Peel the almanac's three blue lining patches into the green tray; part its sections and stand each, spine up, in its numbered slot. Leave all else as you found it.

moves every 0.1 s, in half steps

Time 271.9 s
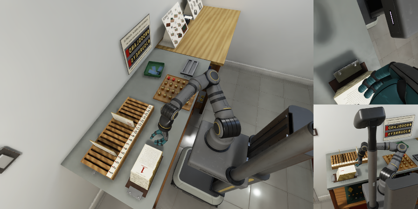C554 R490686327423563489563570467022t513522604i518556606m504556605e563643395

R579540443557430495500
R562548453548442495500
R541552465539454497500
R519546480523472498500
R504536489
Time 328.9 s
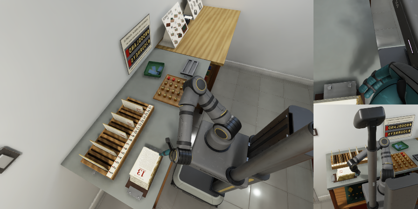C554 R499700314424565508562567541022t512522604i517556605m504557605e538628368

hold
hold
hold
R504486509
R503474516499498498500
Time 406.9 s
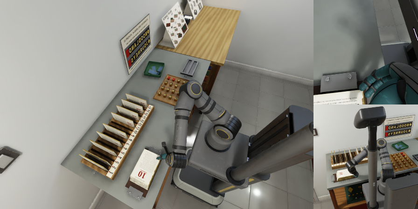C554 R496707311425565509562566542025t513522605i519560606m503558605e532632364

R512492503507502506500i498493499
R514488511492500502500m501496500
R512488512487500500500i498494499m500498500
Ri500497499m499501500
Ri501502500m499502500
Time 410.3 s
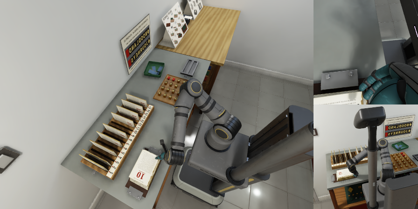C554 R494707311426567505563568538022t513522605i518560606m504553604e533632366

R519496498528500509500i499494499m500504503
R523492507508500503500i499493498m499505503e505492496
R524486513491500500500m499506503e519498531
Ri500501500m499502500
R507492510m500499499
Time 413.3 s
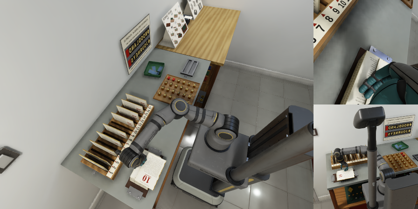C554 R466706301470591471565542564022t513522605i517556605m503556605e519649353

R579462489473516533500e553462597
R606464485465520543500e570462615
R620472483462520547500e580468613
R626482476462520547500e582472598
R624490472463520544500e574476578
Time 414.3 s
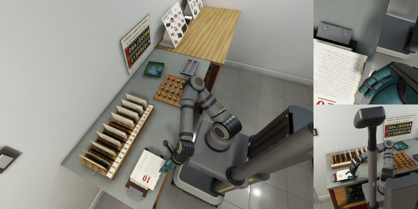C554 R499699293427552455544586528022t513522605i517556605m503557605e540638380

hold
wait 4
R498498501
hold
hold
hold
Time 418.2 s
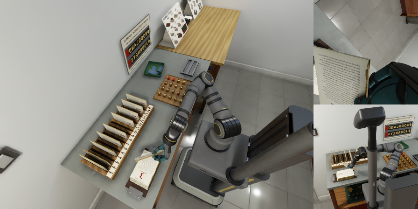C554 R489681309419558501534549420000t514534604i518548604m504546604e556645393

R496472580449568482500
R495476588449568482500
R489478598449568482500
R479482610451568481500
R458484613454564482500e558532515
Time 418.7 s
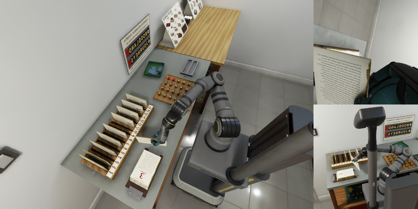C554 R487677328431571514495515401001t513534604i518548604m504546604e573651399

R433488611462554485500e524526509
R408494601471542490500e484520503
R387500589481528493500
R375506577489516496500
R369508569495508498500
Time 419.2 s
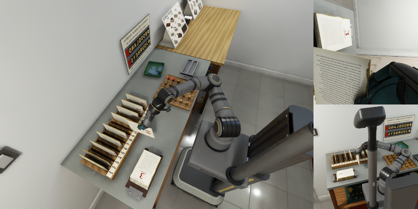C554 R468676347440578517472499404001t513534604i518548604m504546605e571655400

R367512565
R365512562
R374514557
R390510548e413520466
R414508538
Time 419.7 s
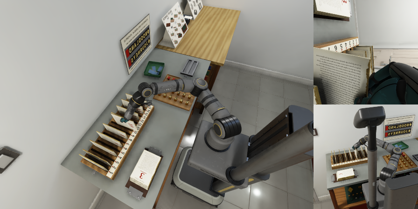C554 R443679359441579517471498404001t513534604i518548604m504546605e552659395

R437506525
R459502517
R477500508
hold
hold
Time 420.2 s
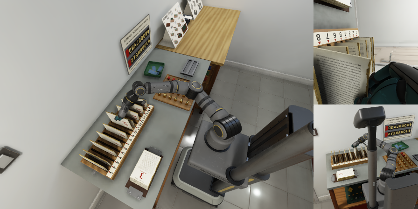C554 R436680362440578517471498404001t513534604i518548604m504546605e545660392

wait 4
R502498499
hold
hold
hold
R502504504502498499500
R499508507504496498500
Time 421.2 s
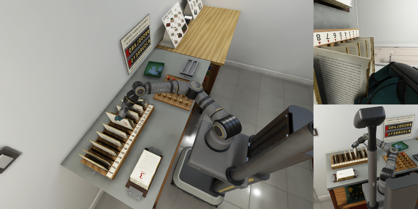C554 R437680362440578517471499404001t513534604i518548604m504546605e545660392

R497512508
R494516507
R494524505
R490530507
R490532507502500504500
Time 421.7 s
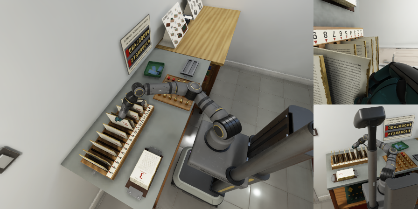C554 R435684363440578517473500404001t513534604i518548604m504546605e544662391

R492530506504500509500
R501530502506500513500
R510532498507500514500t501510496i500495499
R518540491508500516500t501508497i500497499m499498499
R522544490508500516500
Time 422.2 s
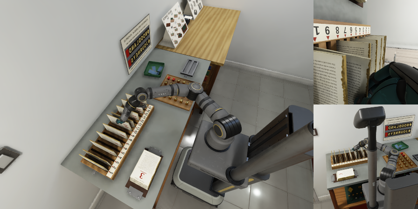C554 R436691363434572521472502404001t514534604i518548605m503546605e547665393

R518534491
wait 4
Rt500504499i500498500m500499500
R503498501t501500500i500500501m500499500
Rt500499500i500501500m500501500
R504494500501500502500t500498500i500502500m500502500
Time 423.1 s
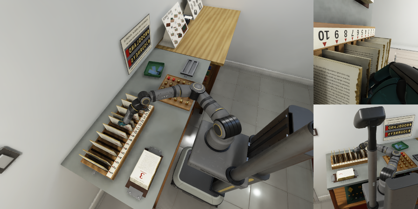C554 R438694362431569522472503404003t514532605i518549605m503547605e551667395

R507486497t500498500i500503500m500503500
R514472493501498502500t500501500i500499500m500499500
R533458480509486500500t500494500i500505500m500505500
R554450465520472500500t500492500i500507500m500508500e521476508
R576452446535454499500t499491500i500506500e524476509
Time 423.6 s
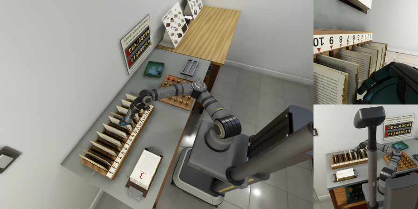C554 R442689359429568520478506403013t514528604i518554605m503552605e553665396

R592462432544442499500m501505500
R598476422550434498500
R600488422552430498500
R599498420552430498500
R598504422552430498500
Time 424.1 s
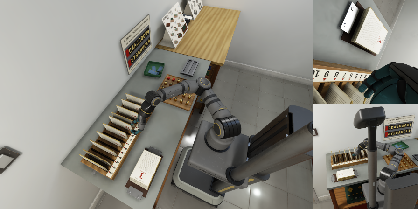C554 R460684345423563510519538409022t513522604i518556605m504557605e557659397

R596510423554430497500e495472494
R595516424554428497500
R593522425554428497500
R592528428551430496500
R593536430552430498500
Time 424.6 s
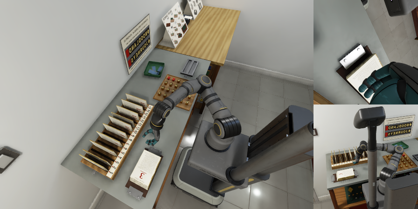C554 R479687329422563495556565448022t513522604i518556605m504557605e555652395

R590546433552430498500
R585564437552432498500e457472470
R577578443549434497500
R557580457539448497500
R535574470528462498500
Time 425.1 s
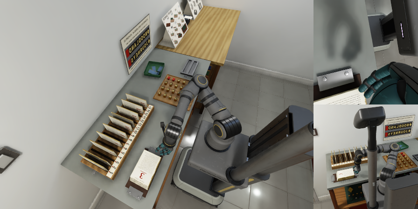C554 R496700316428568484568573502022t513522604i518556605m504557605e547646389

R515556484
R501540493508490498500
R496522497502496499500
hold
hold
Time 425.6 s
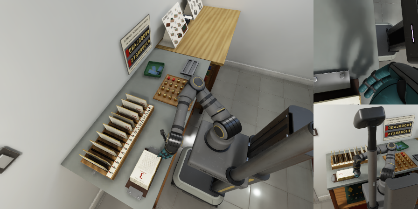C554 R497708313430569482568572513022t513522604i518556605m504557605e543646387

hold
R492500502496500500500
R485502501493500499500
R481502498
R483502497
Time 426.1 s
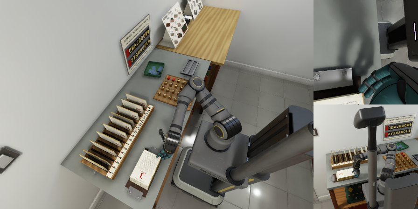C554 R495708313431569479569572511023t513522604i518556605m504558605e543647387

R488500493508500503500
R489500492520500504500m500498500
R490500489528500507500
R490500489533500509500m500497501
R490500487538500511500i499499500e454464431
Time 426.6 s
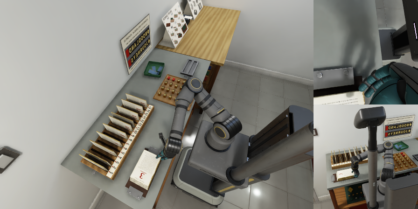C554 R495708312429570489567571522024t513522604i519558605m503559605e538643381

R491500486545500512500i499498500m500496501e450464418
R490502485549502514500
R490502485549500514500i499497500
R499502489539500512500i499496499m501496500
R508500494527500510500
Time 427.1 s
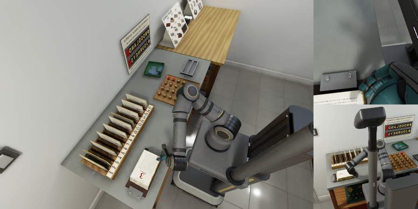C554 R496708310424565510562565543024t513522604i518559606m503558606e530636365

R512494503507500506500i498495499m501495500
R516488510491500500500i498495499
R512488512
R509492509490500498500m500501500
Ri501501500m500503500
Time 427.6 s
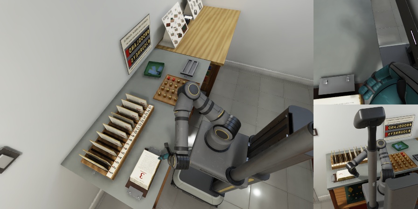C554 R498707311424565509562567542020t513522605i516554605m504554606e531635366

Ri501502501
hold
Ri501502500
hold
hold
R499500503
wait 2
R499502507485500496500
R498504510470500492500
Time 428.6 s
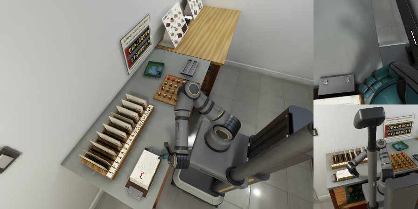C554 R498707311424565508562567541022t513522604i518557605m504556606e532635367

R498504514457500489500
R498504514453500489500
R497502512453500489500e548554583
R494502512454500491500
R487502510463500493500
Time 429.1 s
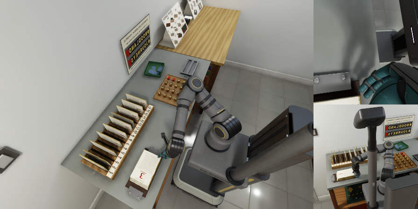C554 R497708313429570487567571519022t513522604i518557605m504556606e541643383

R481504507473500495500
R478504500
R480504494496500500500
R482502491508500503500
R486502489520502506500m500498500
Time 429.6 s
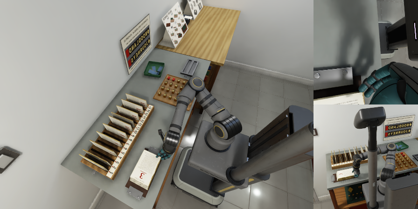C554 R495708313431570480569572512023t513522604i518557605m504559605e542647386

R486502489528502509500
R488500488533502509500i499499500m500497500
R487502486538500511500
R489502485545500512500i499498500m500496500
R488502484549500514500i499497500e447464406
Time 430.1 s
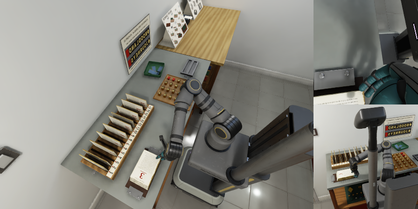C554 R495708311428569496566570528024t513522604i518559606m503558605e535640375

R490502485549500514500m500496501e450472404
R499500489542500513500i499495500m500495501
R509498496529500510500i499494499
R513492505507500506500
R514488511492500502500i499494498m501496500
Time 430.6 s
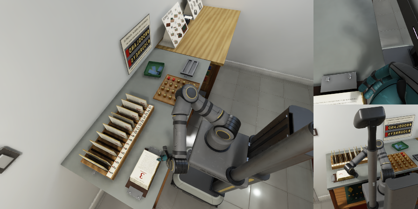C554 R496708310424564512562565545022t513522604i518557606m503556606e529635362

R512488512487500500500i499496499
Ri499500500m500502500
R504496505i500503501
hold
Ri501502500m500502500
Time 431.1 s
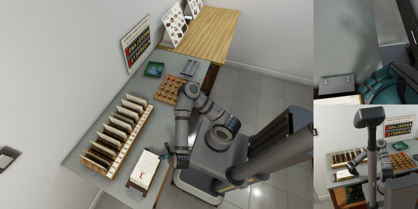C554 R498707311424564509562567541022t513522605i517556606m503556606e531635366

hold
R500500504492500497500
R499504507477500493500
R496506511464500490500
R497506512455500490500
R496506515453500489500
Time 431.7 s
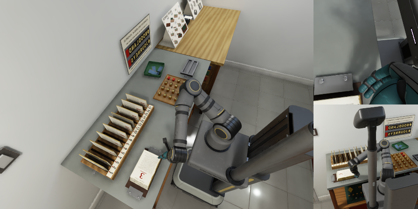C554 R498707312427568499565570531022t513522605i518556605m503557606e535638375

R498506514453500489500e553558583
R493504512458500491500
R486504507469500495500
R481504502480500496500
R480504496490500498500
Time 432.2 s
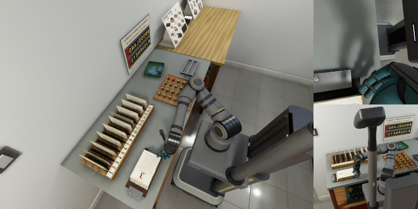C554 R496709313431569480569572512022t513522605i518556605m503557606e543647387

R483504492503500501500
R489502490518500505500
R490500489530500508500m500497499
R491498486538500511500
R491498486543500511500m501496499
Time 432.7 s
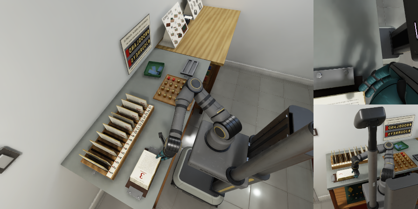C554 R495709312430570488567571520024t513522604i518558605m503560606e538643381

R491500486544500513500m501495499
R492500488544500513500i499497500m501494499
R492500488542500513500e457476419
R492500488542500513500m501493499
R490500489542500513500i498494499m502493499
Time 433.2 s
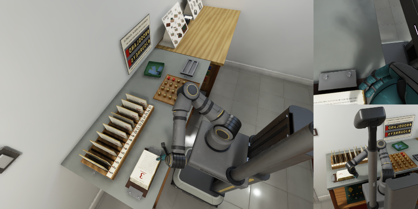C554 R495709310425566508563566541026t513522604i519560606m503559605e530637366

R490500489536500512500m502492499
Ri498492498
Ri498491498m502492499
Ri498490498
Ri500499500m500501500
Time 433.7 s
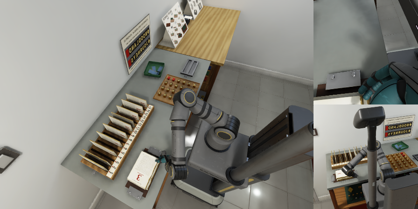C554 R494709309422560518560562551018t513522604i517553605m505552604e526635356

Ri501503501m499504501
Ri501504501m499505501
hold
R506498504
R517496508497500499500
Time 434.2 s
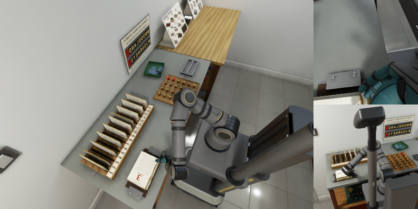C554 R494709309422560518560562551022t513522605i518556605m504557605e526635356

R523492511489500496500
R522488518475500494500
R516486519471500494500
R509490514476500496500
hold
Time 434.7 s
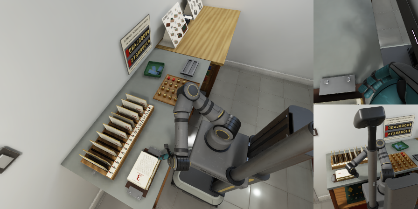C554 R498707311424564510561567542022t513522605i518556605m504557605e531634365

hold
R501498502
hold
hold
R502486510
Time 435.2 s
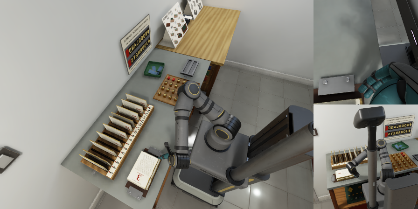C554 R498707311424564508562567541022t513522605i518556605m504557605e532634367

R501474517501500497500
R479474517498492490500
R449482509496484482500e500520520
R409492499491474471500e481538507
R379498491490466465500e463550491
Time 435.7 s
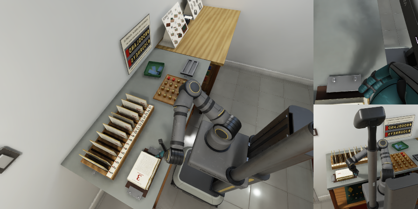C554 R492703313429571502564563544022t513522604i518556605m504557605e533636370

R362500484487462459500e450554469
R355504480487460459500e439558447
R354506476489460459500e434564421
R359510474487462459500e433564397
R382514476490466465500
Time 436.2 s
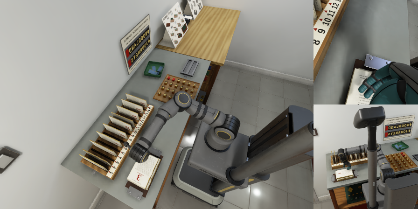C554 R464705308455587481567548557022t513522604i518556605m504557605e521648359

R413518479492472473500
R447518485494480483500
R473516489498488490500
R498512490497494495500
R516506488
